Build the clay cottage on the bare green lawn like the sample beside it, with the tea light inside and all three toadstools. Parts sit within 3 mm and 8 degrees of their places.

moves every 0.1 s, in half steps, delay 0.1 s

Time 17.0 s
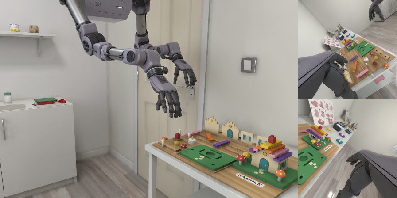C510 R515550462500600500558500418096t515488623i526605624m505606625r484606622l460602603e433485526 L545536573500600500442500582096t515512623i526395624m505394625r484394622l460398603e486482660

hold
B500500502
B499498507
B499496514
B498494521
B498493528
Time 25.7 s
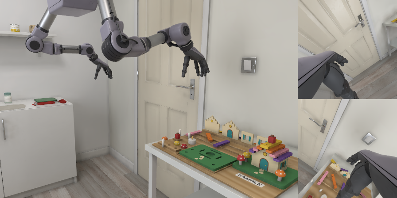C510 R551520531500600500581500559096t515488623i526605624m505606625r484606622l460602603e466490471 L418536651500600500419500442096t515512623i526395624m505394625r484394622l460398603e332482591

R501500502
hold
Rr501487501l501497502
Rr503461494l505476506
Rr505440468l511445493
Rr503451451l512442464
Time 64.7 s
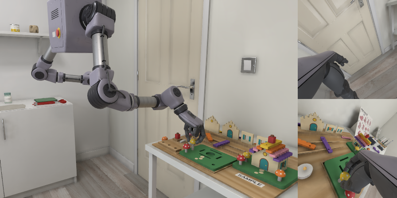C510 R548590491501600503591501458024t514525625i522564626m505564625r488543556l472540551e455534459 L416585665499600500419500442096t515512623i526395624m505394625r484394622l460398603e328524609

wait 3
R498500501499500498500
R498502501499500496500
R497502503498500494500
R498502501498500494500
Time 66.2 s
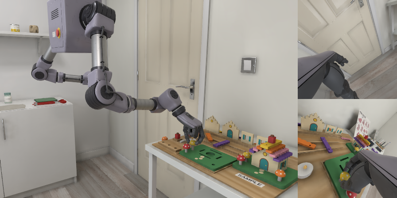C510 R548592492505600501591495458024t514525625i522564626m505564625r488543556l472540551e452536461 L416585665499600500419500442096t515512623i526395624m505394625r484394622l460398603e328524609

R500508500
R500508500
hold
hold
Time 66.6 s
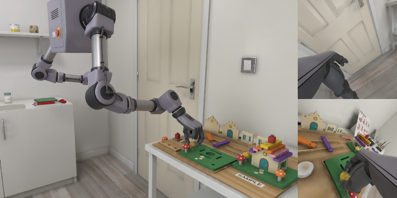C510 R548594492505600501591496458024t514525625i522564626m505564625r488543556l472540551e452536462 L416585665499600500419500442096t515512623i526395624m505394625r484394622l460398603e328524609

hold
R498500501t500507499i500496499m500497499
R500498500t500499500i500499500m500499500
Ri500501500m500501500
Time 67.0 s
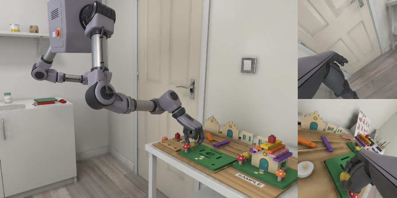C510 R548594492505600501591496458026t514523625i522564626m505564626r488543556l472540551e452536462 L416585665499600500419500442096t515512623i526395624m505394625r484394622l460398603e328524609

hold
Rt500500499i500502500m500501500
Rt500499500m500502500
Rt500495500i500505500m500505500r500500501
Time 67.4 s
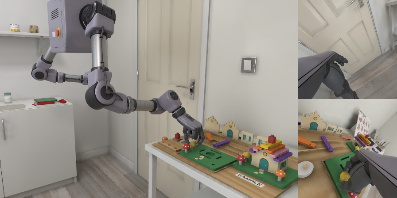C510 R548593492505600501591496458029t514522625i522566626m505566626r488543556l472540551e452536462 L416585665499600500419500442096t515512623i526395624m505394625r484394622l460398603e328524609

Rt501494500i501509500m500508500r500498505l500499504
Rt501503500i500501500m500501500r500497506
R500496500t501502500i500501500m500501500r500498507l500499504
R498490501t500499500i500503500m500504500r500500505l500499504
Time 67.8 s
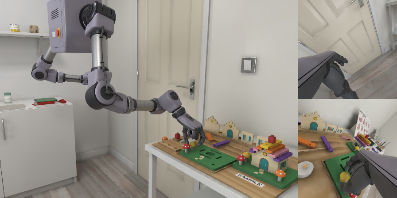C510 R548593492505600501591495458034t515521625i523571626m505570626r489540562l473539555e452536461 L416585665499600500419500442096t515512623i526395624m505394625r484394622l460398603e328524609

R501474507500498500500t500493499i501508499m500508499r500500504l500499504
R502458514500492500500m500507499l500499503
R509458545500476503500t500497500m500504500
R515474576498458504500
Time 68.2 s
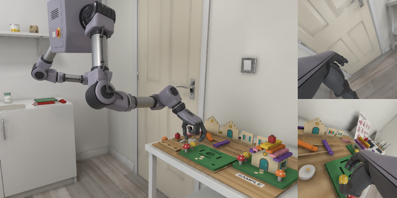C510 R548587494505600501592495462048t515515624i523578625m505578625r489540566l473538559e452535460 L416585665499600500419500442096t515512623i526395624m505394625r484394622l460398603e328524609

R520488604498446504500
R518502608497442505500
R515514586498452504500
R512528561500466503500
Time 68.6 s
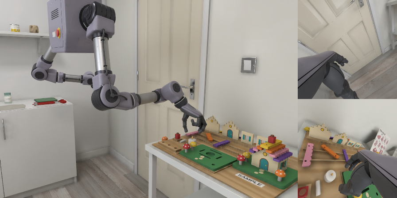C510 R552586514501600500600499498049t515515625i523579625m505579625r489540566l473538559e455540471 L416585665499600500419500442096t515512623i526395624m505394625r484394622l460398603e328524609

R503530529500484503500
R501520510
R500508500500498500500
hold
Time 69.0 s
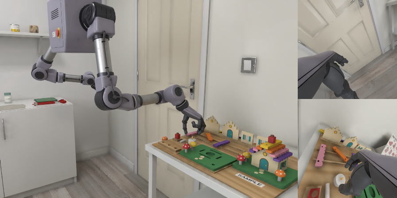C510 R553590520500600500600500509049t515515625i523579625m505579625r489540566l473538559e456542479 L416585665499600500419500442096t515512623i526395624m505394625r484394622l460398603e328524609

hold
R500500500
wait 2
R500510500
R500520500
R500530500
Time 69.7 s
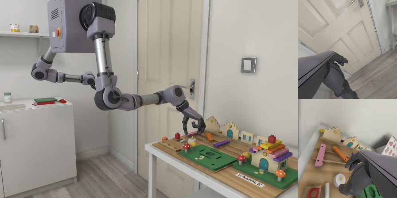C510 R553592520500600500600500509049t515515625i523579625m505579625r489540566l473538559e456542479 L416585665499600500419500442096t515512623i526395624m505394625r484394622l460398603e328524609

R500536500
R500534500
R498526501
R500516500
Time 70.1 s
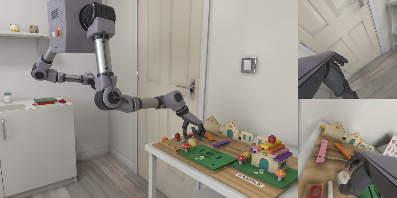C510 R553599520500600500600500509049t515515625i523579625m505579625r489540566l473538559e456542481 L416585665499600500419500442096t515512623i526395624m505394625r484394622l460398603e328524609

R500508500
hold
R500500500
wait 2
Rt500505500i500497500m500496500
Rt500508500i499493500m500493500
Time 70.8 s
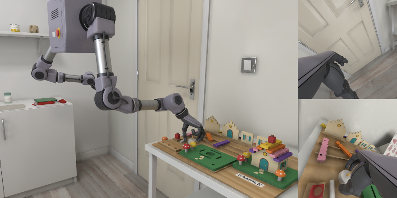C510 R553600520500600500600500509048t515515625i523578625m505579625r489540566l473538559e455542481 L416585665499600500419500442096t515512623i526395624m505394625r484394622l460398603e328524609

Rt500511500i499490500m500490500
Rt500505500i499490500m500495500
Rt500501500i500496500
Rt500504499i500500499m500498499
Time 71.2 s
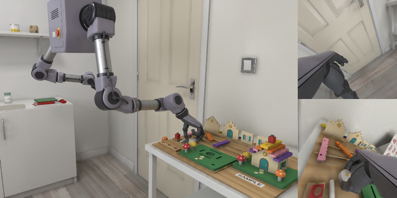C510 R553600520500600500600500509033t515522625i522570626m505571626r489540566l473538559e455542481 L416585665499600500419500442096t515512623i526395624m505394625r484394622l460398603e328524609

Rt501510498i500499499m500496499r500500498l500500499
Rt501515497i500495499m500494498r500500497l500500497
Rt501513497r500500497
Rt501513497i499493499m500493498r500500497l500500498
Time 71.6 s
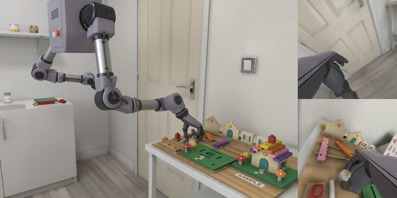C510 R553600520500600500600500509031t515524624i523571625m505571625r489540564l473538558e455542481 L416585665499600500419500442096t515512623i526395624m505394625r484394622l460398603e328524609

Rr500500497l500500498
Rt501512497r500500497l500500498
hold
R500498500r500501497l500501498
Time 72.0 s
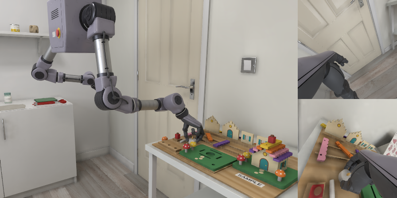C510 R553600520500600500600500509031t515524624i523570625m505571625r489540560l473538555e455542481 L416585665499600500419500442096t515512623i526395624m505394625r484394622l460398603e328524609

R500494500
R502484493
R506470479m500493498r500501499l500501498
R514464452
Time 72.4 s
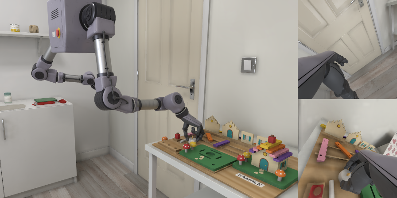C510 R553599519500600500600500509031t515524624i523570625m505570625r488541557l473539553e456542480 L416585666499600500419500442096t515512623i526395624m505394625r484394622l460398603e328524609

R524466423
R530472402r500501499l500501499
R532476395
R530482393
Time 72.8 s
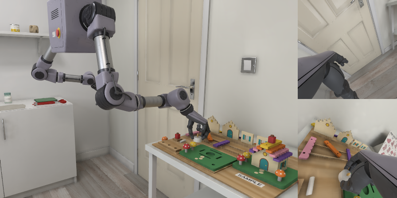C510 R557592506500600500600500509031t515524624i523570625m505570625r488542556l472540551e461536464 L416585665499600500419500442096t515512623i526395624m505394625r484394622l460398603e328524609

R530490393
R526506413
R518524440
R510532471
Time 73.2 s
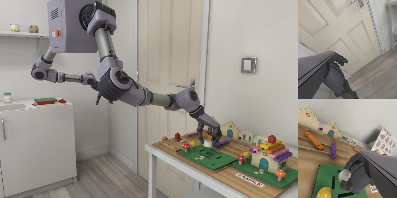C510 R563590485500600500600500510031t515524624i523570625m505570625r488543556l472540551e468522446 L416585665499600500419500442096t515512623i526395624m505394625r484394622l460398603e328524609

R502524490
R500512500
hold
hold
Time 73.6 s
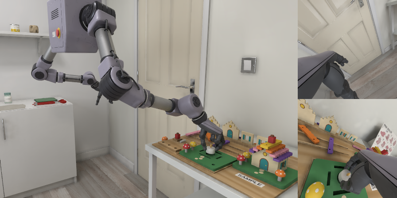C510 R564595481500600500600500509031t515524624i523570625m505570625r488543556l472540551e468523447 L416585665499600500419500442096t515512623i526395624m505394625r484394622l460398603e328524609

R500500500
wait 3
R500502500
R502504499
R502504499
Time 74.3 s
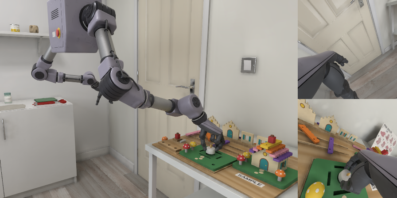C510 R565595481500600500600500509031t515524624i523570625m505570625r488543556l472540551e468524447 L416585665499600500419500442096t515512623i526395624m505394625r484394622l460398603e328524609

R500504500
R500506500
R500506500
R500506500
